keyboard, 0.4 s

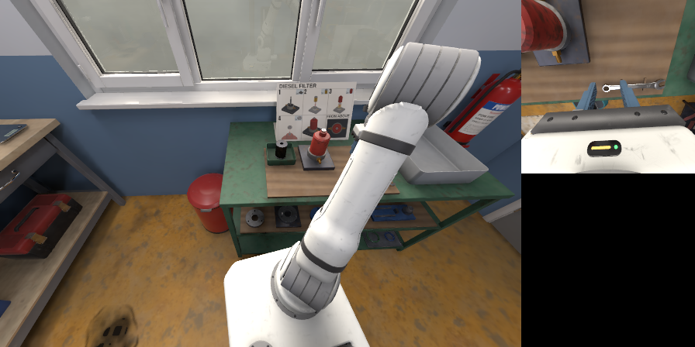R 408 486 542, 0 100 1, 100 0 5, 43. Camera 640, 0 76 65, 100 0 0

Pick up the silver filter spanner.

> d39 f31 s31 q35
